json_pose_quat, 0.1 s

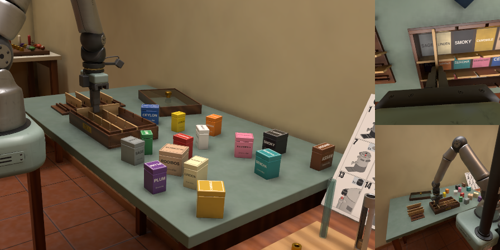R 389 245 55, 0 0 -100, 4 -100 0, 4. Base. Camera -101 -936 411, 56 77 -31, 81 -58 4
{"arm": {"position": [0.389, 0.245, 0.055], "rotation": [0.002, 1.000, 0.019, 0.001], "gripper": 0.004}, "base": [0.000, 0.000, 0.000]}

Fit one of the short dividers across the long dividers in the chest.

{"arm": {"position": [0.389, 0.247, 0.051], "rotation": [0.000, 1.000, 0.020, 0.001], "gripper": 0.000}, "base": [0.000, 0.000, 0.001]}
